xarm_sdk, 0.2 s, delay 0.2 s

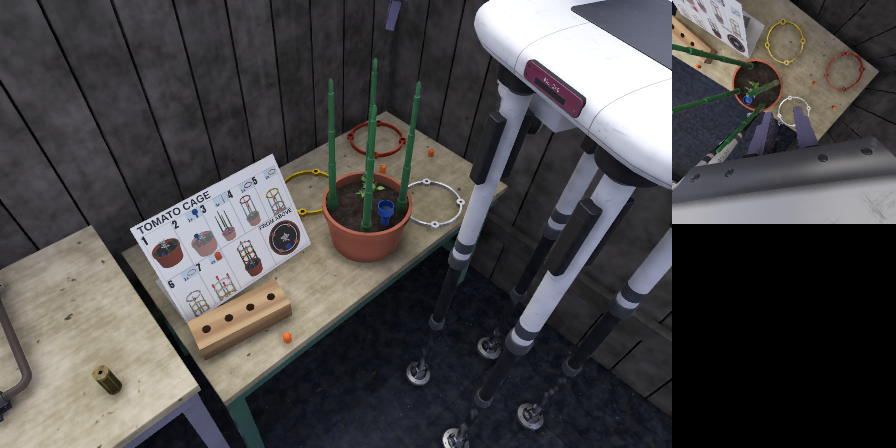R 545 218 643, 5 17 -98, 92 -40 -2, 27. Base. Camera -484 739 1153, 63 -23 -74, -34 -94 0
arm.set_servo_cartesian([545.2, 218.1, 643.5, -179.0, -10.0, 66.5])
arm.set_gripper_position(209)
base.move(0.0, 0.0, 0.0)

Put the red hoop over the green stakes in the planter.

arm.set_servo_cartesian([587.5, 190.7, 541.3, -177.6, -8.2, 41.5])
base.move(-0.2, 0.0, 0.0)
